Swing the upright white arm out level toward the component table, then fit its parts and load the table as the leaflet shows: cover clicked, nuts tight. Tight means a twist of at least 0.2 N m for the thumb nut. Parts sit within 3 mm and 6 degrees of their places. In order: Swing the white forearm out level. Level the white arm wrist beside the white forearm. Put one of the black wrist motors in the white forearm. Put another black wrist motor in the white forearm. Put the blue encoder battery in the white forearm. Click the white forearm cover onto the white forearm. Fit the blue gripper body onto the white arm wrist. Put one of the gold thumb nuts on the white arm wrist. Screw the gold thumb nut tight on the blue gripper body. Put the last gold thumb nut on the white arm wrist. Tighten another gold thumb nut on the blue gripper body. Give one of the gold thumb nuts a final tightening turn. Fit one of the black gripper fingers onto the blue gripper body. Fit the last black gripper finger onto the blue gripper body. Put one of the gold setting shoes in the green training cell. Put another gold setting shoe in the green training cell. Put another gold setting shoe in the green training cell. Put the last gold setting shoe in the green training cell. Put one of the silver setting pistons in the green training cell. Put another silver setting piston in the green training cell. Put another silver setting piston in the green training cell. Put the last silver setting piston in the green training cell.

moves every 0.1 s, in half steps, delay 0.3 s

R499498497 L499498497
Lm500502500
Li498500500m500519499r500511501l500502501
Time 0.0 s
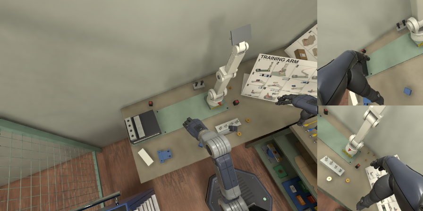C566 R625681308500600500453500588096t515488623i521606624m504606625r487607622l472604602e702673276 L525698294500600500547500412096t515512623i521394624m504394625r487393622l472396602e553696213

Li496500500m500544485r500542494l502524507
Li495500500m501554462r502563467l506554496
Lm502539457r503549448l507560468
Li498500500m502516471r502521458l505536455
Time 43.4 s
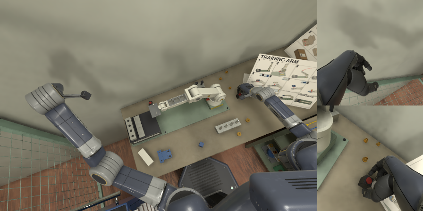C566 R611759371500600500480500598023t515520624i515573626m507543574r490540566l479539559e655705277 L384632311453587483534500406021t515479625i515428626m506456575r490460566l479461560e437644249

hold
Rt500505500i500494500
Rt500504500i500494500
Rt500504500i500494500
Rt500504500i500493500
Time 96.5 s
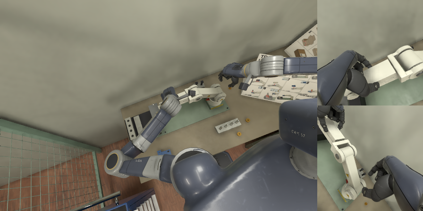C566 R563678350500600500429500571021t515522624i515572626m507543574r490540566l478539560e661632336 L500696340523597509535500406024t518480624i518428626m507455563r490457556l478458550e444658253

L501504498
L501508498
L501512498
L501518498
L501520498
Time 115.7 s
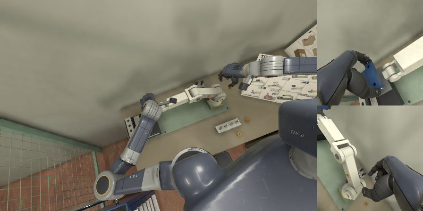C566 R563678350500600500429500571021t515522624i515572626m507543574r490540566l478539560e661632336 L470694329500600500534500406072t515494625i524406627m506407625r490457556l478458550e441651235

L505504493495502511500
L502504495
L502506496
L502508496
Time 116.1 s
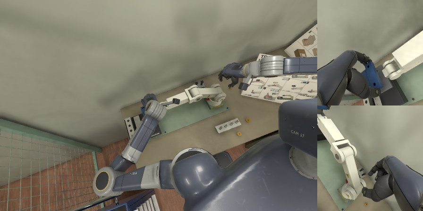C566 R563678350500600500429500571021t515522624i515572626m507543574r490540566l478539560e661632336 L471695328491600497534500406072t515494625i524406627m506407625r490457556l478458550e440649239

L501508498
L501508498
L501508498
L501508498
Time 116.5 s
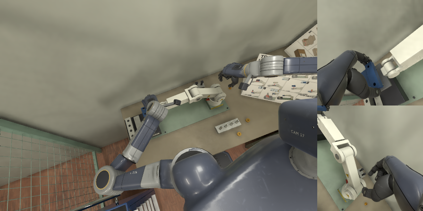C566 R563678350500600500429500571021t515522624i515572626m507543574r490540566l478539560e661632336 L471696328490599496533500406072t515494625i524406627m506407625r490457556l478458550e440650239

L501508498
L502510496
L501496498
hold
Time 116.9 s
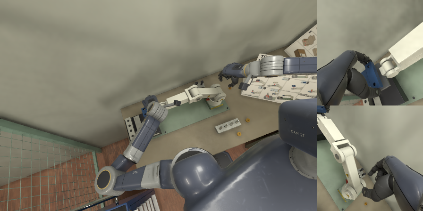C566 R563678350500600500429500571021t515522624i515572626m507543574r490540566l478539560e661632336 L471698328490599496533500406072t515494625i524406627m506407625r490457556l478458550e441651238

L501492498
hold
hold
hold
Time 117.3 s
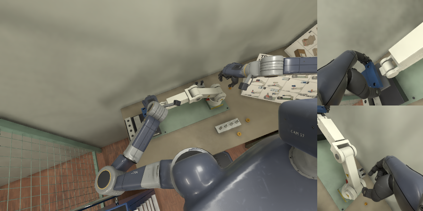C566 R563678350500600500429500571021t515522624i515572626m507543574r490540566l478539560e661632336 L471698328490599496533500406072t515494625i524406627m506407625r490457556l478458550e441651238

hold
L503502497501498503500
L503504497
L503506499
L501508498
L501508498
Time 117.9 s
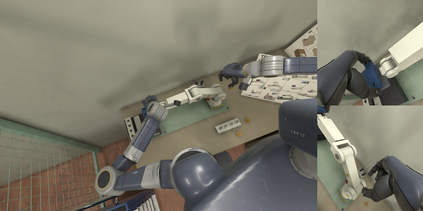C566 R563678350500600500429500571021t515522624i515572626m507543574r490540566l478539560e661632336 L471699328490599496534500406072t515494625i524406627m506407625r490457556l478458550e441652239

L501508498
L502508496
L502506496
hold
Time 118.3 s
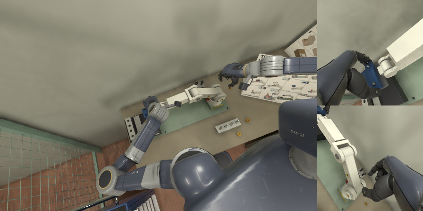C566 R563678350500600500429500571021t515522624i515572626m507543574r490540566l478539560e661632336 L471701328489599497534500406072t515494625i524406627m506407625r490457556l478458550e441653238

hold
L501500498t501478498i500507501m500515498
Lt500495500i500502500m500504500
Lt500501500i500499500m500499500
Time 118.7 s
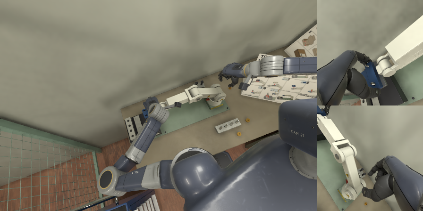C566 R563678350500600500429500571021t515522624i515572626m507543574r490540566l478539560e661632336 L471702328489599496534500406074t515495625i524406627m506407625r490457556l478458550e441654238

Lt500502500i500498500m500498500
Lt500503500i500497500m500497500
Lt500503500i500497500m500496500
Lt500503500m500497500
Lt500506500i500498499m500499500r500501502l500501501
L501494498i500497499
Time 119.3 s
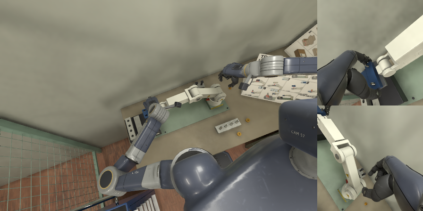C566 R563678350500600500429500571021t515522624i515572626m507543574r490540566l478539560e661632336 L471702327489599496534500406081t515499625i524402627m506403625r490457556l478458550e442654238

L501478498i500496499l500501501
L501462498i500495499r500500502l500500501
L502458496i500497499r500500503l501501505
L503464499i500501500r500501504e491478509
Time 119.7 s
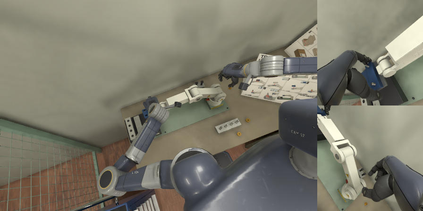C566 R563678350500600500429500571021t515522624i515572626m507543574r490540566l478539560e661632336 L471700328489599497534501406088t515504624i524402627m506402625r490458557l478459552e441653238

L503478499i500500499r500500504l501501502
Li501497499r500500502l500500502
Li501495498r500500502
Lr500500502
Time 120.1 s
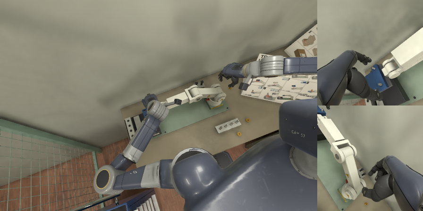C566 R563678350500600500429500571021t515522624i515572626m507543574r490540566l478539560e661632336 L471693328489599497534501406087t515505624i523403627m506402625r490459561l478460556e440650239

Li500498499l501500501
Lt500501500i498497499m499509499r500501501
Lt500503500i495494498m498529490r500501501
Lt500506499i493491497m499547470r500501501l500501501
Lt500506499i494491497m501541456r500501501
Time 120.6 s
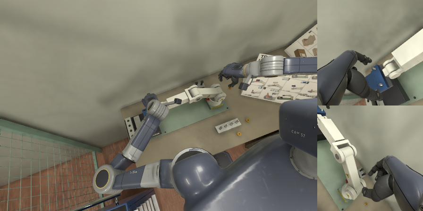C566 R563678350500600500429500571021t515522624i515572626m507543574r490540566l478539560e661632336 L471693328489599497534500406086t515505624i523404627m506404625r490459564l479460558e440649240

Ll500500501
hold
Lm500502493
Lm500500495
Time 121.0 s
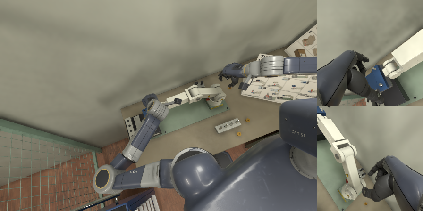C566 R563678350500600500429500571021t515522624i515572626m507543574r490540566l478539560e661632336 L471693328489599497534500406071t515511623i516395624m506455582r490460566l479461559e440649240

Lt500498501i500501500
L508498497t500486501i500509501
L522494494501502498500t500484501i499512501
L547488492t500487500i499511500
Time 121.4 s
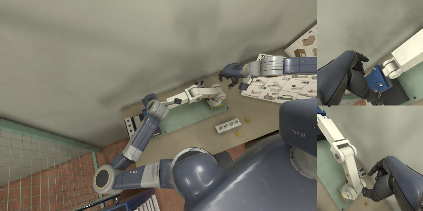C566 R563678350500600500429500571021t515522624i515572626m507543574r490540566l478539560e661632336 L471693328489599497534500406071t515512623i515396624m506456575r490460566l479461559e440649240

L574482491501504498500t500488500i500511500
L592478490502506496500t500486500i500511500e503504571
L602476488502506496500t500487500i500511500e507502588
L602482486502506496500t500490500i500511500e518506598
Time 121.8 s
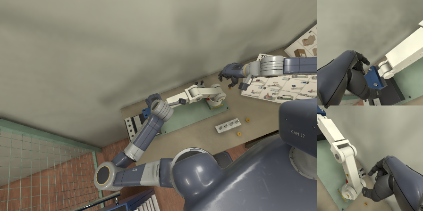C566 R563678350500600500429500571021t515522624i515572626m507543574r490540566l478539560e661632336 L481691326491600497532500405045t515494624i515411625m506456575r490460566l479461559e440651246

L600490485500508496500t501498500i501504500e529512598
L597508484500510496500t501487498i502515498m500500497r500499498l500500498e536520588
L594530480501514498500t500501500i500502500m500500499r500500501l500500501e540526577
L590544479501516498500t501489498i501513498m500500499r500500499l500500499e544530563
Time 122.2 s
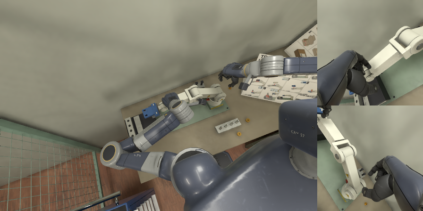C566 R563678350500600500429500571021t515522624i515572626m507543574r490540566l478539560e661632336 L503687324493600499528501404025t515480624i515424626m506456574r490460566l479461559e444652266

L590550479499518497500t500504501i499497501m500500502r500500501l500500501e547534556
L588554478499518497500e552536551
L588554478501516498500t499506501e554536550
L588554480502516496500e560536542
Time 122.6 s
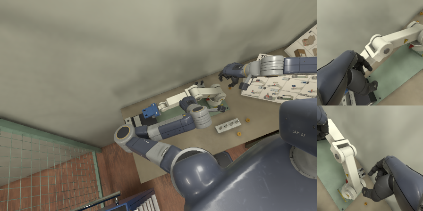C566 R563678350500600500429500571021t515522624i515572626m507543574r490540566l478539560e661632336 L523696321495600500516500401013t516473623i516434625m506456573r490460565l478461559e453659281

L590554479500514496500e566538538
L590552479499512497500e574538535
L590552481501512498500e575536529
L587554482501510498500e578536521
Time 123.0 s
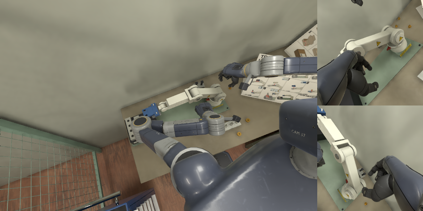C566 R563678350500600500429500571021t515522624i515572626m507543574r490540566l478539560e661632336 L542708316497600500505500400022t515479624i515428626m506456575r490460566l478461559e467667291

L588554480501508498500e580534516
L587554482501508498500
L585558481501510498500
L579564480501510498500
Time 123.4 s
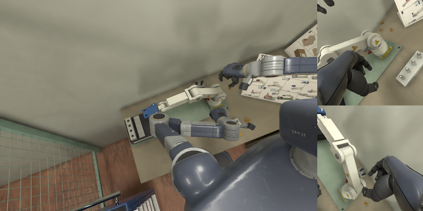C566 R563678350500600500429500571021t515522624i515572626m507543574r490540566l478539560e661632336 L562720313497600500497500400022t515479624i515428626m506456575r490460566l478461559e485675297

L572570481501508498500e562520494
L567574482502506496500e558518493
L565578481502508496500e558518488
L563578482499508497500e557516484
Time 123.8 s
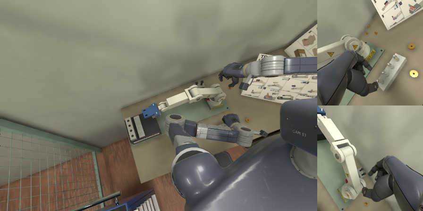C566 R564678350500600500429500571021t515522624i515572626m507543574r490540566l478539560e661632336 L578732309497600500491500400022t515479624i515428626m506456575r490460566l478461559e498680296

L560572483499508497500e557512484
L550558487500506496500e550508487
L535540491
L518520495
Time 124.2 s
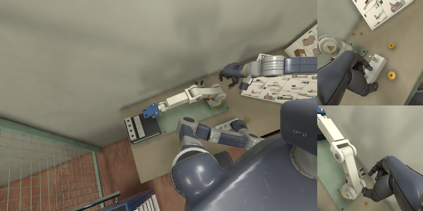C566 R563678350500600500429500571021t515522624i515572626m507543574r490540566l478539560e661632336 L594751305498600500484500401022t515479624i515428626m506456575r490460566l478461559e515684293

L505508498501502498500
L500500500
hold
hold
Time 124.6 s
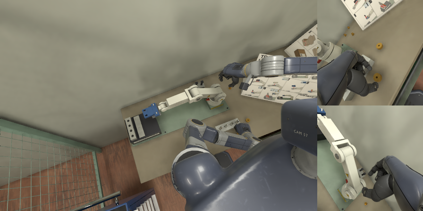C566 R564678350500600500429500571021t515522624i515572626m507543574r490540566l478539560e661632336 L599757304500600500483500401022t515479624i515428626m506456575r490460566l478461559e520685291

hold
hold
L496500498
hold
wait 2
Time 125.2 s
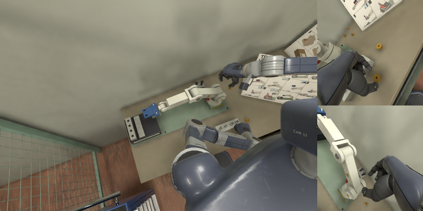C566 R564678350500600500429500571021t515522624i515572626m507543574r490540566l478539560e661632336 L599757304500600500483500402022t515479624i515428626m506456575r490460566l478461559e519685292

L500506496
L500514496
L500522496
L499526497
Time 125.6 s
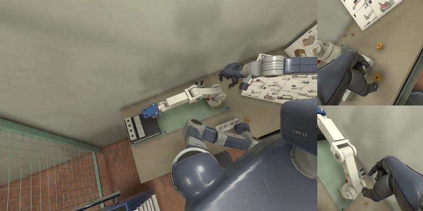C566 R563678350500600500429500571021t515522624i515572626m507543574r490540566l478539560e661632336 L599758304500600500483500402022t515479624i515428626m506456575r490460566l478461559e519685291

L499522497
L499516497
hold
hold
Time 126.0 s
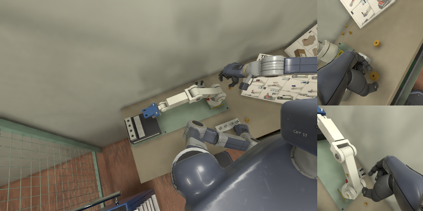C566 R563678350500600500429500571021t515522624i515572626m507543574r490540566l478539560e661632336 L599763304500600500482500402022t515479624i515428626m506456575r490460566l478461559e521686290

hold
Lt500494500i500507500
hold
Lt500494500i500507500
Lt500495500i500507500
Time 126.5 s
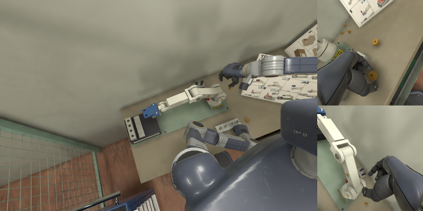C566 R563678350500600500429500571021t515522624i515572626m507543574r490540566l478539560e661632336 L599764304500600500483500402020t515478624i515430626m506456574r490460566l478461559e521687289

Lt500498500i500502499
Lt500495499i501507498m500500499
Lt501490497i502512496m500500497r500500497l501500498
Lt501485495i502516495
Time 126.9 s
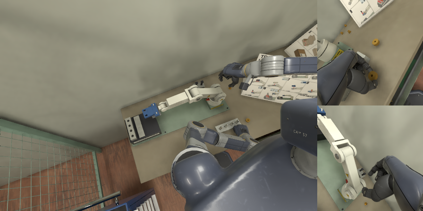C566 R563678350500600500429500571021t515522624i515572626m507543574r490540566l478539560e661632336 L599764304500600500482500402012t515473625i515435626m506456575r490460566l478461559e521687289

Lm500500497r500500497l501499497
Lt501485496m500500497r500500497
Lm500500497r500500497l501500498
Lm500500497r500500497l500500498
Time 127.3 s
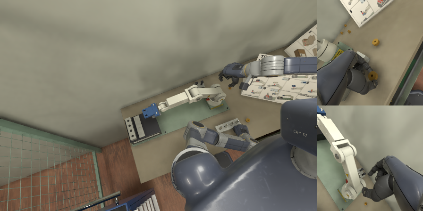C566 R563678350500600500429500571021t515522624i515572626m507543574r490540566l478539560e661632336 L599764304500600500482500402011t515472624i515437625m506456572r490460563l479461557e521687289

hold
L496494498m500500497r500499497l500500498
L494484499
L484466502501500498500m500500497r500499498l500499498e476494514
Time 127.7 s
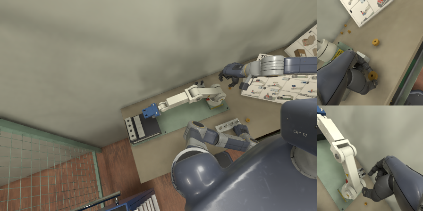C566 R563678350500600500429500571021t515522624i515572626m507543574r490540566l478539560e661632336 L599764304500600500482500402011t515472624i515437625m506456568r490460560l479460554e521687289

L471444502499500497500e456490520
L456426505499502497500m500499497r499499499e438488521
L447416507499502497500e428484519
L442414507499502497500r499499499l500499499e427478518
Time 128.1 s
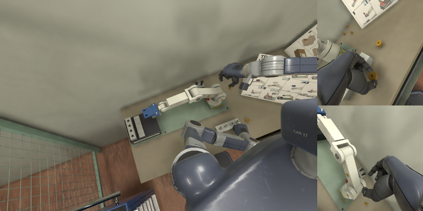C566 R564678350500600500429500571021t515522624i515572626m507543574r490540566l478539560e661632336 L596759304501600500482500402011t515472624i515437625m506456565r490459557l479460552e518686290

L440414508499502497500e428472519
L435418508e427468516
L429426512500502500500e423464512
L423434516e416460507
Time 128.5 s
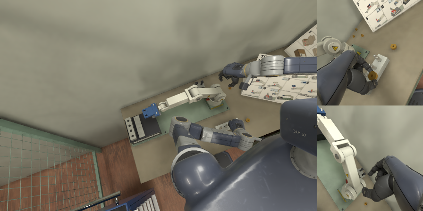C566 R563678350500600500429500571021t515522624i515572626m507543574r490540566l478539560e661632336 L583739306504600499481500402011t515472624i515437625m506455563r490458556l478458551e499681295

L415440519e412454501
L412442520e409448493
L412442520e408442486
L414442521e408436477
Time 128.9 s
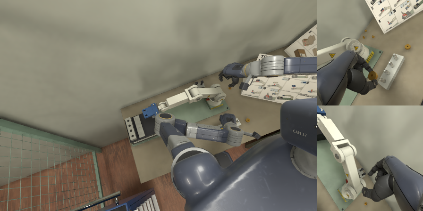C566 R563678350500600500429500571021t515522624i515572626m507543574r490540566l478539560e661632336 L567724310505600499480500402011t515472624i515437625m506455563r489458556l478458551e481673296

L414444521e411432465
L413444518e412428452
L411446518e415422440
L410448515
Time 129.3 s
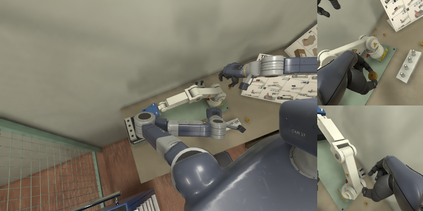C566 R563678350500600500429500571021t515522624i515572626m507543574r490540566l478539560e661632336 L548712315504600499480500402011t515472624i515437625m506455563r489458556l478458551e461659291

L407452512
L406456509
L405458506e453406394
L404462505
